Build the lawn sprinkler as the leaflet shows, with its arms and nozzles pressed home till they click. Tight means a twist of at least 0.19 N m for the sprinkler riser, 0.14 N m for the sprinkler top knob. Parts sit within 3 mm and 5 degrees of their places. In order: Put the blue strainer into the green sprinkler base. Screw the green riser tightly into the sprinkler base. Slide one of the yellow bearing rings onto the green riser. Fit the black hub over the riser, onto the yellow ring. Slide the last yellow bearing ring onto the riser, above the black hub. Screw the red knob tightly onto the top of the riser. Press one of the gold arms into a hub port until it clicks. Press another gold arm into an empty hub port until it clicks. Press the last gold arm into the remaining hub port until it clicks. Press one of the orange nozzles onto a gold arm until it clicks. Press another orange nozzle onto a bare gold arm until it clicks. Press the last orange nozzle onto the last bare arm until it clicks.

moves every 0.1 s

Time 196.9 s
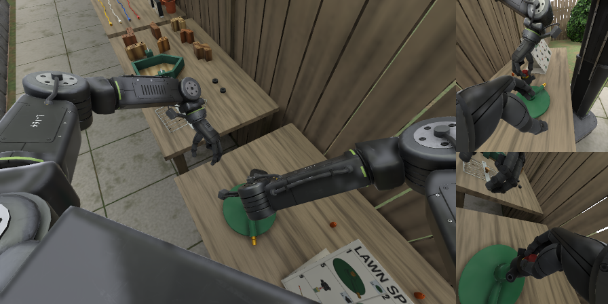C556 R520647310500600500531500595010t519529602i520547603m505557606r491536547l482535543e578563286 L482637332480586453408500540053t513494605i520428605m505428605r492466555l482467550e423568318

R504500496501509500500t496506498i499498499m500482492
Rm499482492
Rt495506498
Ri499500500m498483493
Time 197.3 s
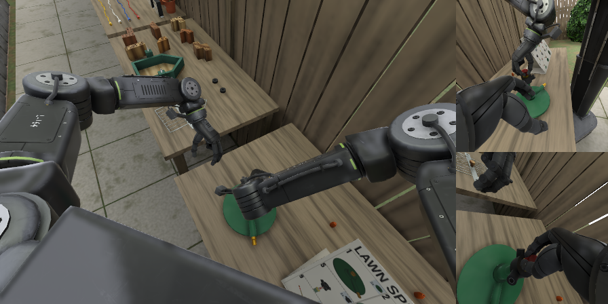C556 R520646310501600501538499593010t518528603i520545603m507556605r491536547l482535543e574561288 L482637332480586453408500540053t513494605i520428605m505428605r492466555l482467550e423568318

hold
Rt495507498
R503501496500506501500e491495503
R503501496500512501500t494507497e482489506
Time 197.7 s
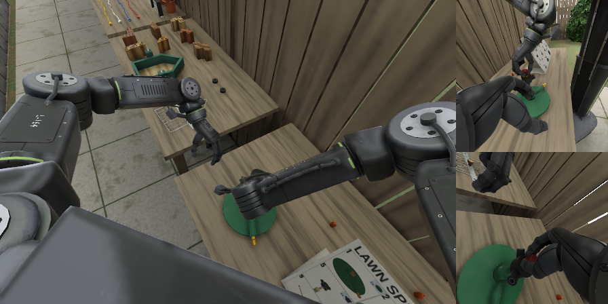C556 R520646310501600501541499591011t517528603i519546603m507556605r491536547l482535543e574560288 L482637332480586453408500540053t513494605i520428605m505428605r492466555l482467550e423568318

R504501496500512500500e482488506
R503501496i500501500m498482492e488492504
Re496499501
R503501496500501501500
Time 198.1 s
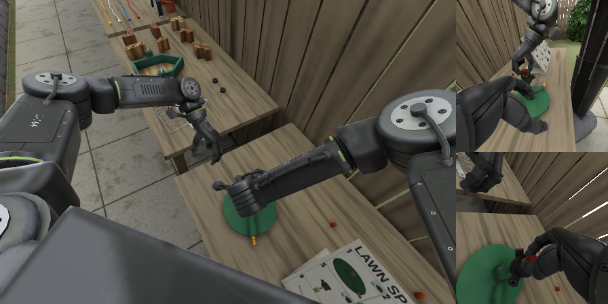C556 R520646310501600500548499587012t516527603i519548603m508555605r491536547l482535543e569557290 L482637332480586453408500540053t513494605i520428605m505428605r492466555l482467550e423568318

Rt494508498
hold
Rt495507498m497486494
Rt498503499m499494498
Rt500500499i500501500m501500500
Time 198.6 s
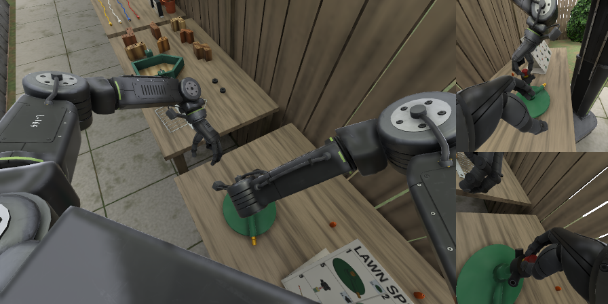C556 R520646310501600501549499587013t517526603i519548603m507556605r491536547l482535543e569558290 L482637332480586453408500540053t513494605i520428605m505428605r492466555l482467550e423568318

Rt500499500m501501500
Rt499498500i500501500m500500499
Rt499497500i499500499m499500499
Rt498494500i499503499m499502499r500500501l500500501
